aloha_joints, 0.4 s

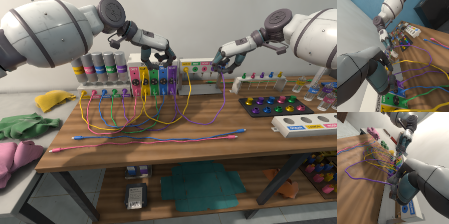R joints 132 51 -93 70 137 -63 -80, 897 -291 960, 26 20 -94, 6 97 23, 0, tips 24 47 133, 28 67 135, 9 54 89. L joints 128 32 -82 81 113 -52 -46, 879 -28 997, 27 -20 -94, -7 97 -23, 4, tips 24 -40 133, 27 -76 135, 8 -54 93. Torso joints 286. Base. Head -5 38. Camera 262 -7 1248, 78 -6 -62, -8 -100 0
[2.231, 0.564, -1.428, 1.418, 1.964, -0.901, -0.809, 0.04, 0.024, -0.040, 0.133, 0.027, -0.076, 0.135, 0.008, -0.054, 0.093, 2.299, 0.894, -1.622, 1.227, 2.398, -1.108, -1.403, 0.00, 0.024, 0.047, 0.133, 0.028, 0.067, 0.135, 0.009, 0.054, 0.089, 0.286, 0.000, 0.000, 0.000, -0.080, 0.666]

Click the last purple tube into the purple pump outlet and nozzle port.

[2.230, 0.565, -1.427, 1.417, 1.965, -0.902, -0.811, 0.04, 0.024, -0.041, 0.133, 0.027, -0.076, 0.135, 0.008, -0.054, 0.092, 2.310, 0.864, -1.642, 1.195, 2.374, -1.129, -1.367, 0.00, 0.025, 0.051, 0.131, 0.028, 0.064, 0.133, 0.009, 0.054, 0.088, 0.286, 0.000, 0.000, 0.000, -0.079, 0.666]
